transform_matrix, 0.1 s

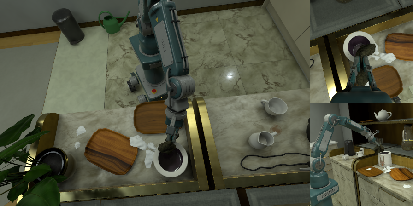R 638 -168 232, 51 -38 -77, -60 -80 1, 6. Base. Camera 734 -227 802, -40 10 -91, 40 91 -8
matrix: 0.621 -0.598 0.507 0.638 -0.459 -0.801 -0.385 -0.168 0.636 0.006 -0.772 0.232; gripper: 0.006
base: 0.000 0.000 0.000

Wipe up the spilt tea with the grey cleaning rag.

matrix: 0.645 -0.534 0.546 0.680 -0.403 -0.846 -0.350 -0.135 0.649 0.005 -0.761 0.228; gripper: 0.007
